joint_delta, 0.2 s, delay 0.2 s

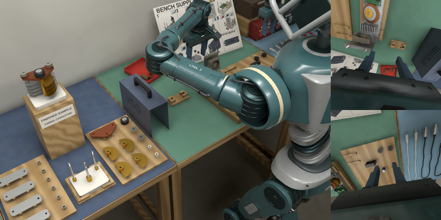R joints 91 58 -87 91 -89 94 -147, 494 -333 157, 0 0 -100, 0 -100 0, 35. L joints 99 27 -89 93 93 -91 -113, 490 81 199, 10 -1 -99, 0 100 -1, 59. Torso joints 437. Base. Camera -458 839 1001, 63 -40 -67, -57 -82 -4

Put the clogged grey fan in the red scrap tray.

R503499501500502504501500 L504391502425562477536506 T497 B500500500
